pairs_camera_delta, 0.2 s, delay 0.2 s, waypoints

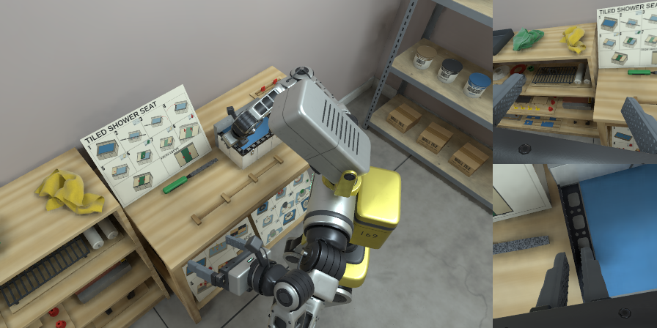R -59 -79 1414, -27 30 92, 75 -53 40, 15. L -74 197 807, -78 -19 59, 62 -30 73, 110. Base. Camera 1196, 0 -60 -80

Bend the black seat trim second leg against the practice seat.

R: position x=-1 y=-5 z=-7 rotation rx=+0.0 ry=+0.3 rz=+0.1 grip=+1 | L: position x=+0 y=+0 z=+0 | base forward=+0 left=+0 turn_left=+0.1
